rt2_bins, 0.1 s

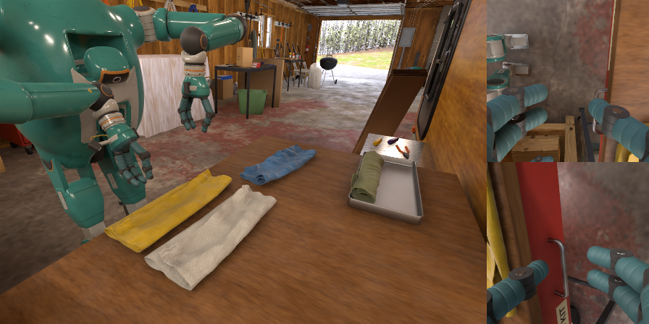R 360 -91 813, 59 0 -81, -81 -1 -59, 34, tips 0 -26 145, 12 25 147, -12 25 146. L 374 110 907, 0 0 -100, 100 -1 0, 36, tips 0 27 145, 12 -26 147, -12 -26 147. Base. Camera 895 -473 1138, -47 78 -41, 85 53 3

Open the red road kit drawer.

0 130 135 120 128 114 128 186 128 128 128 128 128 128 128 128 128 128 128 128 128 128 128 181 128 128 128 128 128 128 128 128 128 128 128 128
